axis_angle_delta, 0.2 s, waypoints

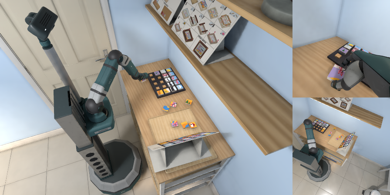R 519 411 60, -7 42 -91, 99 16 0, 30, tips 15 14 124, 15 75 125, 6 44 68. Base. Camera 178 -784 1227, 19 62 -76, 93 -35 -6

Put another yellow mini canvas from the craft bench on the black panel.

position: 5.0 -0.3 0.3; rotation: 0.07 0.27 -0.96 3.6; gripper: 1.5; thumb: 0.0 0.6 0.0; index: 0.1 -0.5 -0.1; middle: 0.0 0.0 -0.1
base: 0.0 0.0 0.0
